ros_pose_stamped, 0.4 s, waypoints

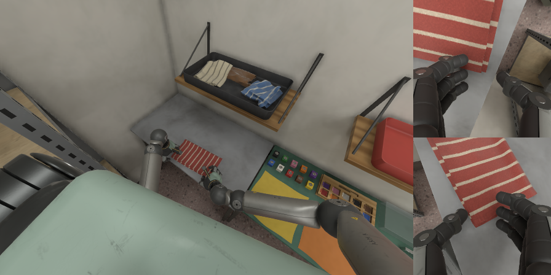R 410 141 43, 53 42 -74, 80 -54 27, 40, tips 0 -30 145, 23 28 147, 0 28 147, -23 28 147. L 440 393 37, 15 3 -99, -99 8 -15, 40, tips 0 30 145, 23 -28 146, 0 -28 147, -23 -28 146. Base. Head 23 54. Camera 121 29 827, 53 22 -81, 39 -92 0
right_pose: {position: {x: 0.4098, y: 0.1407, z: 0.0432}, orientation: {x: -0.802, y: -0.475, z: -0.359, w: 0.047}}
right_gripper: {position: 0.0401}
right_thumb: {thumb_x: 0.0000, thumb_y: -0.0299, thumb_z: 0.1450}
right_index: {index_x: 0.0230, index_y: 0.0279, index_z: 0.1466}
right_middle: {middle_x: 0.0000, middle_y: 0.0279, middle_z: 0.1469}
right_ring: {ring_x: -0.0230, ring_y: 0.0277, ring_z: 0.1467}
left_pose: {position: {x: 0.4405, y: 0.3928, z: 0.0365}, orientation: {x: -0.679, y: 0.731, z: -0.041, w: 0.064}}
left_gripper: {position: 0.0403}
left_thumb: {thumb_x: 0.0000, thumb_y: 0.0298, thumb_z: 0.1445}
left_index: {index_x: 0.0230, index_y: -0.0278, index_z: 0.1464}
left_middle: {middle_x: 0.0000, middle_y: -0.0282, middle_z: 0.1465}
left_ring: {ring_x: -0.0230, ring_y: -0.0277, ring_z: 0.1463}
base: {forward: 0.0000, left: 0.0000, turn_left: 0.000}
head: {pan: 0.397, tilt: 0.950}

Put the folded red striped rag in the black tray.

right_pose: {position: {x: 0.3905, y: 0.1356, z: 0.0672}, orientation: {x: -0.802, y: -0.475, z: -0.359, w: 0.047}}
right_gripper: {position: 0.0406}
right_thumb: {thumb_x: 0.0000, thumb_y: -0.0301, thumb_z: 0.1445}
right_index: {index_x: 0.0230, index_y: 0.0280, index_z: 0.1460}
right_middle: {middle_x: 0.0000, middle_y: 0.0277, middle_z: 0.1470}
right_ring: {ring_x: -0.0230, ring_y: 0.0285, ring_z: 0.1464}
left_pose: {position: {x: 0.4279, y: 0.3958, z: 0.0626}, orientation: {x: -0.678, y: 0.731, z: -0.041, w: 0.064}}
left_gripper: {position: 0.0406}
left_thumb: {thumb_x: 0.0000, thumb_y: 0.0304, thumb_z: 0.1445}
left_index: {index_x: 0.0230, index_y: -0.0279, index_z: 0.1463}
left_middle: {middle_x: 0.0000, middle_y: -0.0289, middle_z: 0.1465}
left_ring: {ring_x: -0.0230, ring_y: -0.0284, ring_z: 0.1462}
base: {forward: -0.0001, left: 0.0001, turn_left: 0.000}
head: {pan: 0.395, tilt: 0.948}
